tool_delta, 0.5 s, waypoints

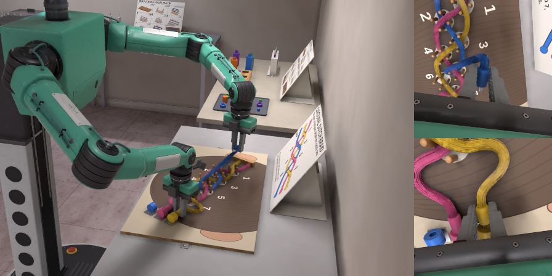R -49 863 1265, 0 100 0, 81 0 -58, 17. L 142 718 1464, 0 100 0, 81 0 -58, 17. Base. Camera 882, 2 42 91, 100 -5 0

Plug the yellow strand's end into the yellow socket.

R485500500501499500483 L500500500500500500483 B500500500
